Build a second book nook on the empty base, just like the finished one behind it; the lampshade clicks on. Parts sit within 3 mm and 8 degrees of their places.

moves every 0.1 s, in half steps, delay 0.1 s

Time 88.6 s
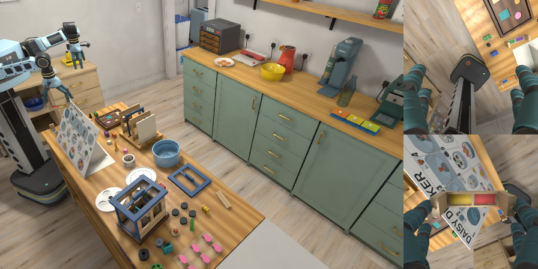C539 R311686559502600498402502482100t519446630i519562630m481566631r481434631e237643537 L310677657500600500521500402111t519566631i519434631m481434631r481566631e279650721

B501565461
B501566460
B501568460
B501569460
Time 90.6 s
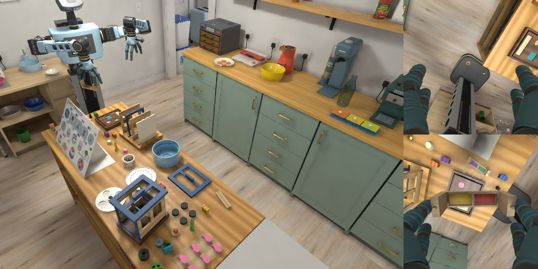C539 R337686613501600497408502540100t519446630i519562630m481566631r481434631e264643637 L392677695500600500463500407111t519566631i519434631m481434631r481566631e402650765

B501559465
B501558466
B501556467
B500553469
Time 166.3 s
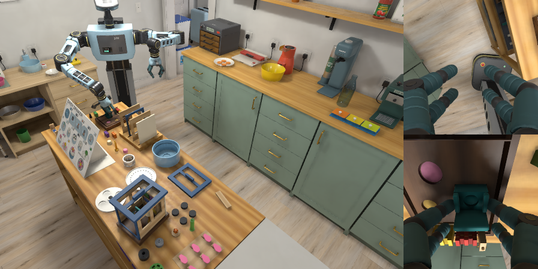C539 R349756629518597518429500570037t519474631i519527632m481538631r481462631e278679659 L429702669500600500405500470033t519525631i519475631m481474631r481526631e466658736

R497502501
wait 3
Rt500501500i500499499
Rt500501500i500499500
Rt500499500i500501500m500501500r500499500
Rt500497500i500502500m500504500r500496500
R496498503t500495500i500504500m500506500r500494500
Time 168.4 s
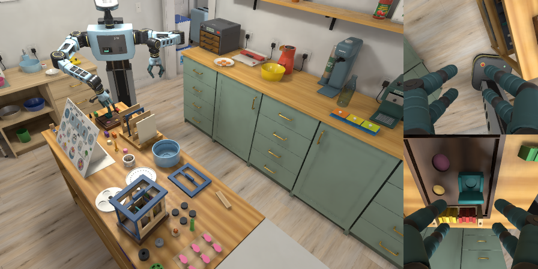C539 R349744629519596519429500570061t519461631i519539631m481539631r481461631e275674658 L430702669500600500405500470033t519525631i519475631m481474631r481526631e466658736

R473496500499500502500t500494500i500506500m500506500r500494500
R444494497t500482500i500518500m500518500r500482500
R402490492496500505500t500474500i500527500m500527500r500473500
R369488489492500507500
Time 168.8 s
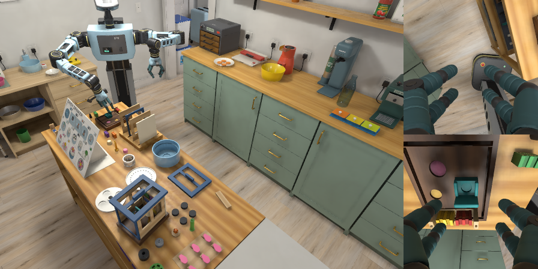C539 R344743628518597518429500570081t519450632i519548632m481548632r481452632e272673659 L430702669499600500405499470033t519525631i519475631m481474631r481526631e466658736

R347490485489502513500
R339494483486502515500
R337498478484502519500
R337502473483502521500
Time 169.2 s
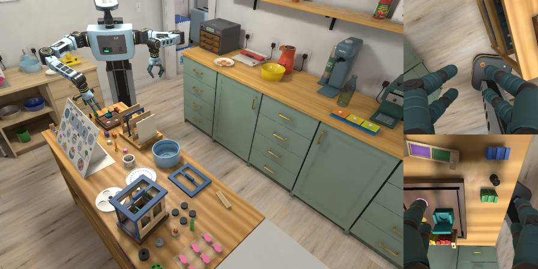C539 R320742625512599511430500571112t519434631i519566631m481566631r481434631e256670663 L429702669500600500405500470033t519525631i519475631m481474631r481526631e466658736

R340508463484502519500e433484541
R344512450484502519500
R356516429485502517500
R371520410484502519500
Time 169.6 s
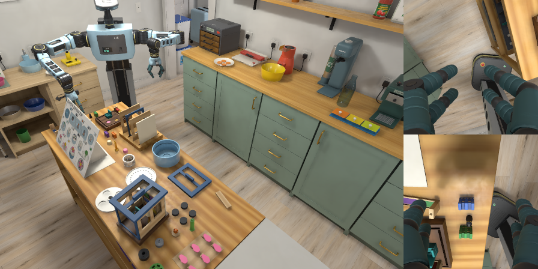C539 R293743618502600502431500572112t519434631i519566631m481566631r481434631e243668671 L429702669500600500405500470033t519525631i519475631m481474631r481526631e466658736

R392522389485502517500
R414520380485502517500
R439514392487500514500
R461508416488500510500
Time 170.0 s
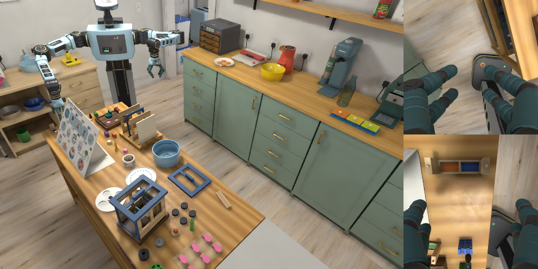C539 R275747600493600495432499573112t519434631i519566631m481566631r481434631e245669670 L429702669500600500405500470033t519525631i519475631m481474631r481526631e466658736

R480504450
hold
hold
R500498500
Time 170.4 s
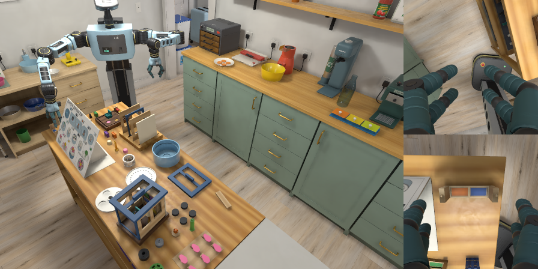C539 R272748592490599491431500573112t519434631i519566631m481566631r481434631e251671666 L429702669500600500405500470033t519525631i519475631m481474631r481526631e466658736

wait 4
R502500501
hold
hold
hold
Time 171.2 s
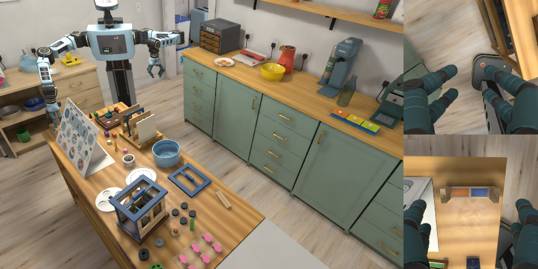C539 R272748591490599491431500573112t519434631i519566631m481566631r481434631e252671666 L429702669500600500405500470033t519525631i519475631m481474631r481526631e466658736

hold
R499518502499502502500
R497538501
R497554501
R497556501
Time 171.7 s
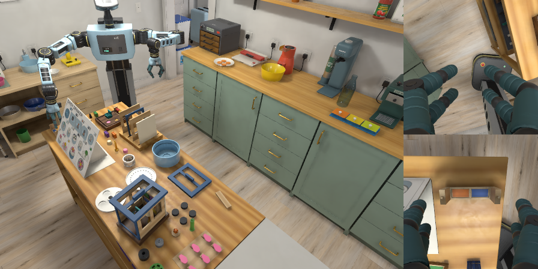C539 R272750591489599491432500573112t519434631i519566631m481566631r481434631e253672665 L429702669500600500405500470033t519525631i519475631m481474631r481526631e466658736

R499548502
R499536502
R499520502
hold
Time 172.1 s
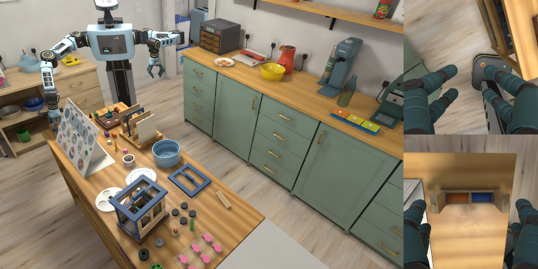C539 R272759591489599491432499573112t519434631i519566631m481566631r481434631e256677664 L429702669500600500405500470033t519525631i519475631m481474631r481526631e466658736

R501502503
R501500503
hold
hold
Rt500504499i500502498
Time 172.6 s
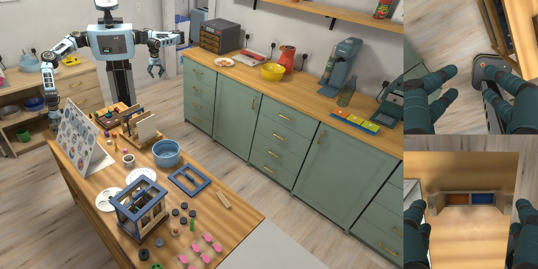C539 R272760591489599491432499573112t519434631i519566631m481566631r481434631e256677664 L429702669500600500405500470033t519525631i519475631m481474631r481526631e466658736

hold
Rt500505500i500501499
Rt500506500i500498500
Ri500497500
Rt500504500i500497500
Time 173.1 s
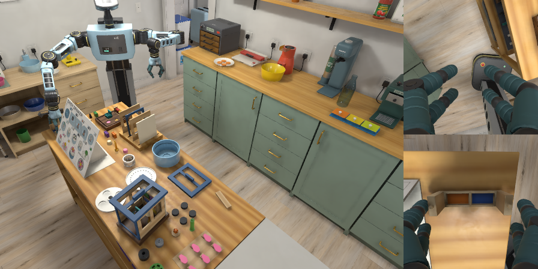C539 R272760591489599490432499573111t519440631i519567630m481566631r481434631e256677664 L429702669500600500405500470033t519525631i519475631m481474631r481526631e466658736

Ri500496501
Ri500495501
Ri500495501
hold
Ri500495500
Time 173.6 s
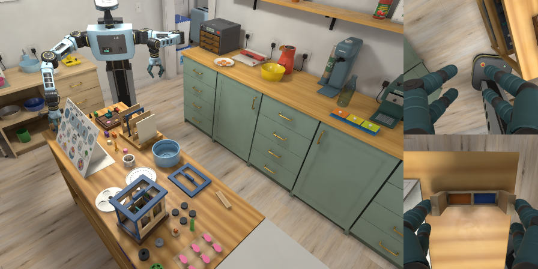C539 R272760591489599491432499573103t519444631i519562631m481566631r481434631e256677664 L429702669500600500405500470033t519525631i519475631m481474631r481526631e466658736

Rt500502501
Rt500503501i500495501
Rt500504501
R499486506t500505501i500496501
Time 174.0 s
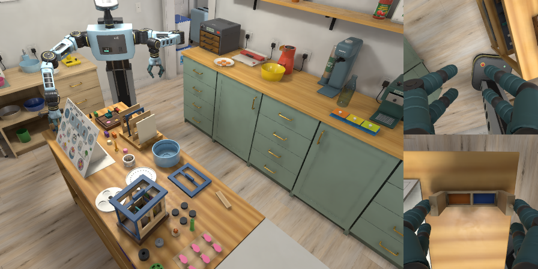C539 R272760591489599490432500573101t519443631i519561630m481566631r481434631e256677664 L429702669500600500405500470033t519525631i519475631m481474631r481526631e466658736

R497464510
R498434521
R502410537
R518398558
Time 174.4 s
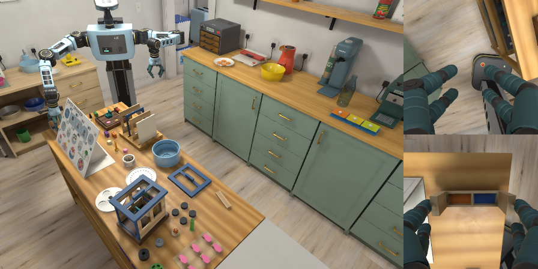C539 R271754592489599490432500573101t519444631i519562630m481566631r481434631e253675665 L429702669500600500405500470033t519525631i519475631m481474631r481526631e466658736

R540402582e438446536
R566418602
R591440609
R612458604
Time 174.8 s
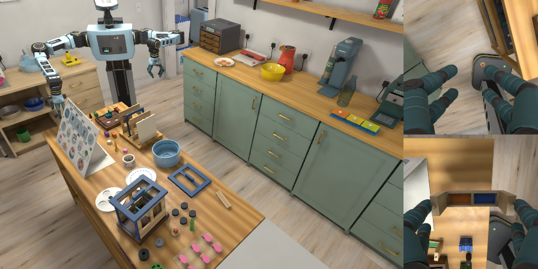C539 R279739605489599489432500573101t519444631i519562630m481566631r481434631e242666671 L429702669500600500405500470033t519525631i519475631m481474631r481526631e466658736

R626470593503498499500
R637476579
R644480569e564492456
R650484558501498498500e587494449
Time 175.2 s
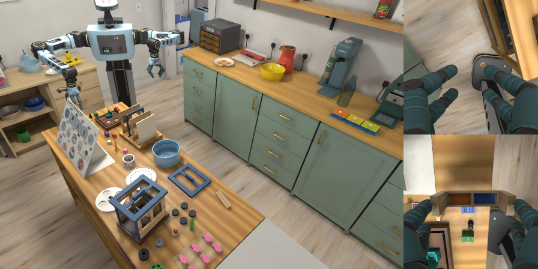C539 R299734620489599490431500573101t519444631i519562630m481566631r481434631e243664670 L429702669500600500405500470033t519525631i519475631m481474631r481526631e466658736

R653486551e600496447
R655490547e611498452
R655494543501498498500
R656500541
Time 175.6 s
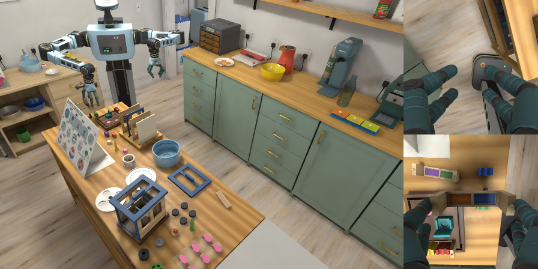C539 R325732628489599490431500572101t519444631i519562630m481566631r481434631e258663662 L429702669500600500405500470033t519525631i519475631m481474631r481526631e466658736

R655508538499496497500
R651518537
R645528531
R627532527
